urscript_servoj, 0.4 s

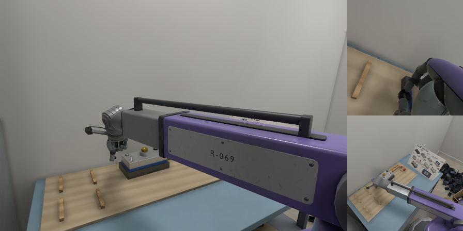R joints -31 87 145 -22 -57 43, 697 338 115, -1 4 -100, 100 -7 -1, 1, tips 18 32 105, 18 62 105, 7 33 70, -8 28 64, -17 31 56. Torso joints 709. Base. Camera -63 308 473, 94 -27 -23, -27 -96 4
servoj([-0.5392, 1.5178, 0.145, -0.3838, -0.9882, 0.7491])
rq_move(254)
set_thumb([0.018, 0.032, 0.105])
set_index([0.018, 0.062, 0.105])
set_middle([0.007, 0.033, 0.070])
set_ring([-0.008, 0.028, 0.064])
set_little([-0.017, 0.031, 0.056])
set_torso([0.709])
set_base([0.000, 0.000, 0.0000])

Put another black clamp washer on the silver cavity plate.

servoj([-0.3913, 1.5136, 0.138, -0.2710, -0.9275, 0.5907])
set_thumb([0.018, 0.039, 0.100])
set_index([0.020, 0.052, 0.099])
set_ring([-0.008, 0.028, 0.063])
set_little([-0.016, 0.031, 0.057])
set_base([0.000, 0.000, -0.0001])
